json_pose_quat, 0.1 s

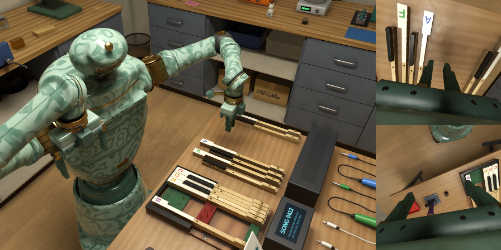R 345 -224 1106, 0 0 -100, 0 100 0, 110. L 440 318 902, 1 -1 -100, -18 98 -2, 22. Base. Camera 903 -477 1707, -49 57 -66, 77 64 -1
{"right": {"position": [0.345, -0.224, 1.106], "rotation": [0.001, 0.000, -1.000, -0.001], "gripper": 0.110}, "left": {"position": [0.440, 0.318, 0.902], "rotation": [0.005, -0.089, 0.996, -0.008], "gripper": 0.022}, "base": [0.000, 0.000, 0.000]}

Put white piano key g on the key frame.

{"right": {"rotation": [0.000, 0.000, -1.000, 0.000]}, "left": {"position": [0.428, 0.380, 0.901], "rotation": [0.003, -0.090, 0.996, -0.003]}}
